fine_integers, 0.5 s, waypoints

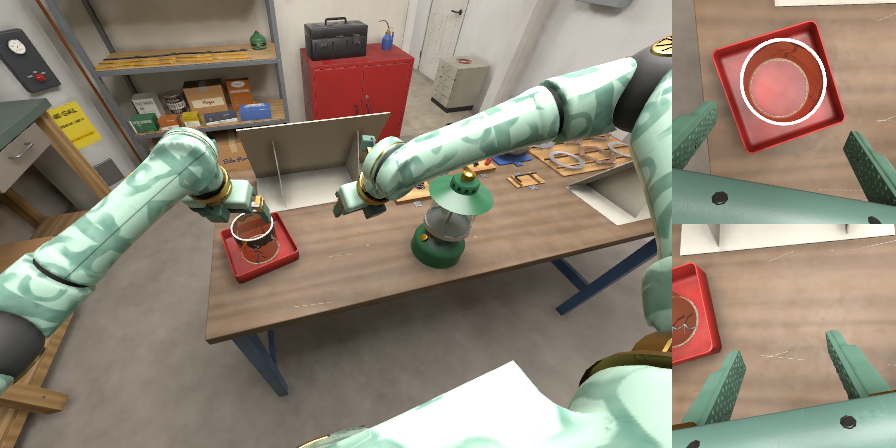R 505 -211 1043, 54 4 -84, 7 -100 0, 71. L 561 34 1043, 35 -14 -93, -38 -93 0, 110. Base. Head -20 47. Camera 118 -27 1445, 64 -23 -73, -34 -94 0
50526,-21094,104283,-29920,-1075,-8851,7063,56141,3394,104300,29576,-5791,5749,11000,0,0,0,-3502,8220

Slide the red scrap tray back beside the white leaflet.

50537,-21118,104278,-29969,-1046,-8802,7063,54902,3118,109329,29674,-5696,5577,11000,25,19,5,-3478,8231
